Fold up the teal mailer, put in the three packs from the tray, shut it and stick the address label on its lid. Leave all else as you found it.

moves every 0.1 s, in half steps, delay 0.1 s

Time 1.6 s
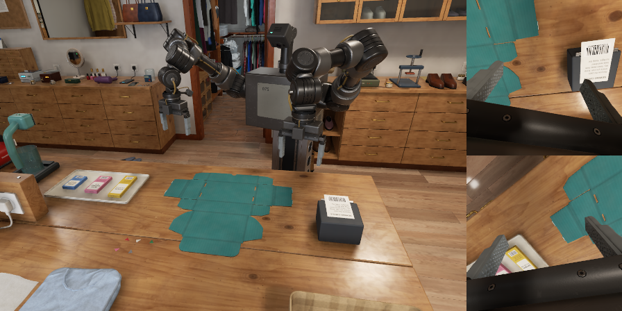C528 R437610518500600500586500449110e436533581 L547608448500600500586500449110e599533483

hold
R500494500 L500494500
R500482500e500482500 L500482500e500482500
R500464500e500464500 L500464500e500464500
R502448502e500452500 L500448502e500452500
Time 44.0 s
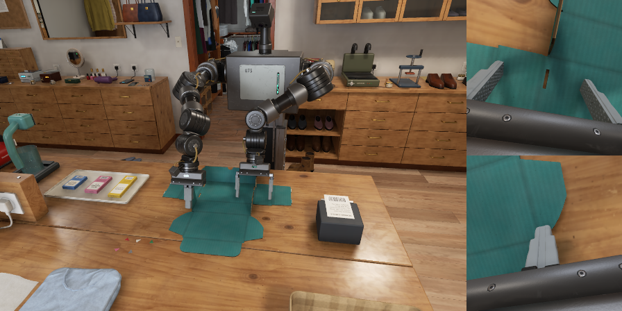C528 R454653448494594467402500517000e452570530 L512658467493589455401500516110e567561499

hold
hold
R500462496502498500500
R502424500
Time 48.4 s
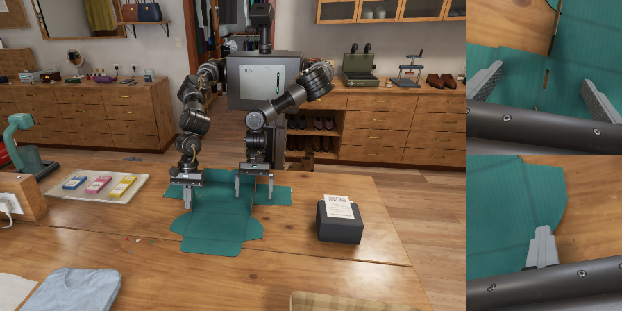C528 R454653447495595468401500515000e455573529 L512657467492586450401500516110e567562499

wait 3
R498506494
R496508494
hold
hold
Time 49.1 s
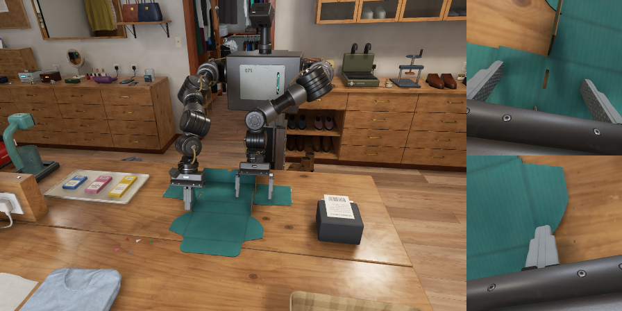C528 R454653447495594468401500515000e455574529 L512657467492586450401500516110e567562499

hold
R500506506
R502504518
R502494520
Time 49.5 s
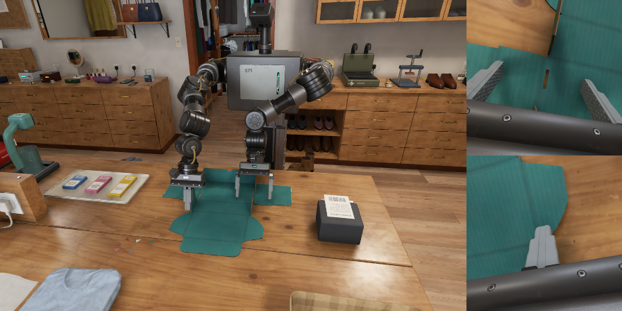C528 R454653448494594468401499516000e451571530 L512657467492586450401500516110e566562499

R502484518
R504482518
R502482520502500498500 L500536498
R502482522
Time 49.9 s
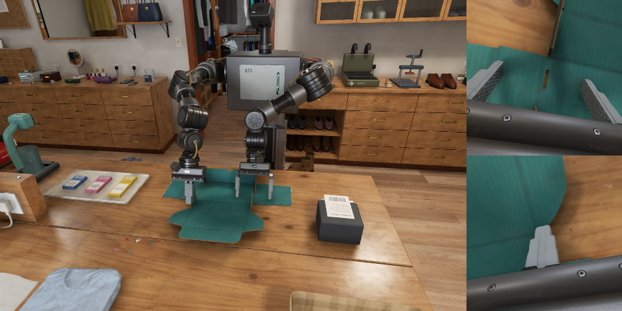C528 R455650452494594467401499516000e445567531 L512657467492586450401500516110e567562499

R502482524
R504484528e474468512
R505488532e472474514
R505494536e472478514
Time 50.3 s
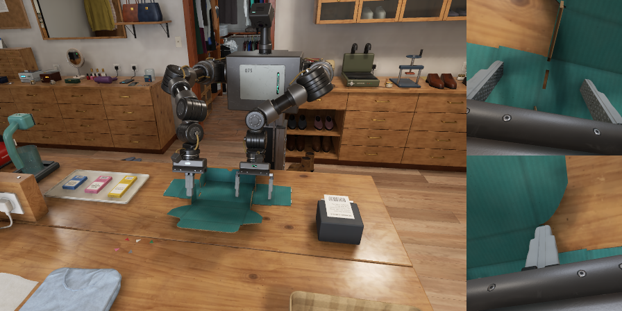C528 R456644457495594466401500516000e437560535 L511657467491586450401500517110e567562499

R505500534
R503506532500500500500
R502508528492500502500
R502512526480498504500
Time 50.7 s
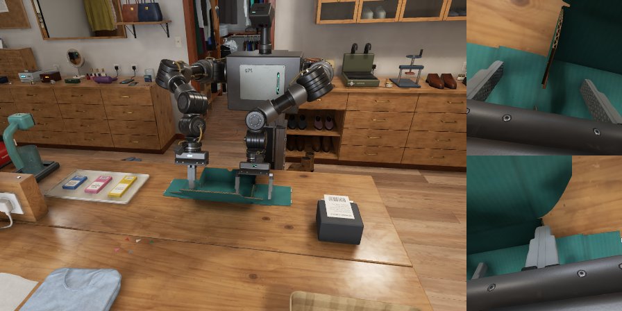C528 R457641464494593464401500516000e430557538 L511657467491586450401500517110e567562499

R502514522472498506500
R504516522466500505500
R504518522466500503500
R502522522474500504500
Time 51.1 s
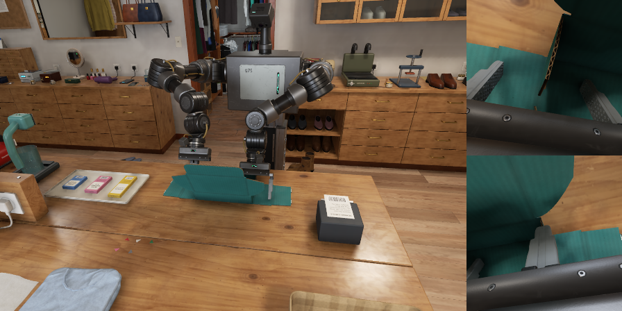C528 R458640469491582443401500516000e420558543 L511657467491586450401500517110e567562499

R502522520482500504500
R502522514492500502500
R502522510498500500500
R500522504
